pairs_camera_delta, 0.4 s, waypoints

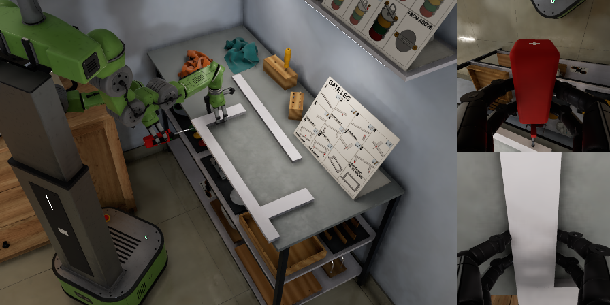R -54 -165 2140, 2 68 73, 44 65 -62, 52, tips 19 -34 145, 18 34 145, -18 35 145, -18 -34 145. L -300 -62 2048, 36 77 53, -41 -38 83, 34, tips 19 25 145, 18 -26 145, -18 -25 144, -18 25 145. Base. Camera 1463, -1 -68 -73

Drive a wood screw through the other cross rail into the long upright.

R: position x=-12 y=+10 z=+3 rotation rx=-0.4 ry=-0.1 rz=+0.7 grip=-14 thumb thumb_x=-1 thumb_y=+49 thumb_z=-26 index index_x=+0 index_y=-64 index_z=-44 middle middle_x=+0 middle_y=-64 middle_z=-44 ring ring_x=+0 ring_y=+63 ring_z=-44 | L: position x=+14 y=-12 z=-1 rotation rx=+0.4 ry=+0.6 rz=-1.0 grip=-15 thumb thumb_x=-1 thumb_y=-45 thumb_z=-29 index index_x=+0 index_y=+59 index_z=-48 middle middle_x=+0 middle_y=+58 middle_z=-46 ring ring_x=+0 ring_y=-59 ring_z=-47 | base forward=+0 left=+0 turn_left=+0.1
